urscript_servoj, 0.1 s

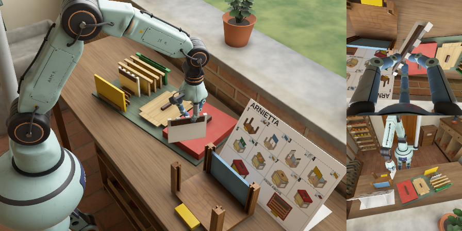R joints 7 23 96 1 57 -89, 501 -61 290, 0 1 -100, 15 99 0, 18, tips 0 -16 148, 15 10 147, -14 10 147. Torso joints 315. Base. Camera 102 -924 1131, 27 70 -66, 93 -36 0
servoj([0.1236, 0.3945, 1.6744, 0.0175, 0.9958, -1.5514])
rq_move(222)
set_thumb([0.000, -0.016, 0.148])
set_index([0.015, 0.010, 0.147])
set_middle([-0.014, 0.010, 0.147])
set_torso([0.315])
set_base([0.000, 0.000, 0.0000])

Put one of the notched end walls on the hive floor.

servoj([0.2194, 0.4466, 1.5893, 0.0150, 1.0320, -1.7584])
rq_move(249)
set_thumb([0.000, 0.003, 0.138])
set_index([0.007, -0.004, 0.141])
set_middle([-0.008, -0.004, 0.141])
